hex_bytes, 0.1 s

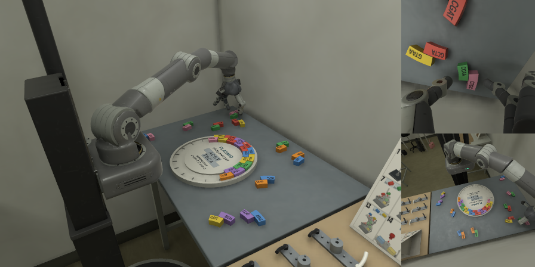R 122 672 1534, 9 99 10, -62 -3 78, 69, tips 0 -47 176, 30 122 159, 0 45 178, -30 122 160. Base. Camera 720, -4 47 88, 100 9 0

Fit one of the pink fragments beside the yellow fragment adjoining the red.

80A8028478017F57F29A58008158008008008008007EB800800800800800800800
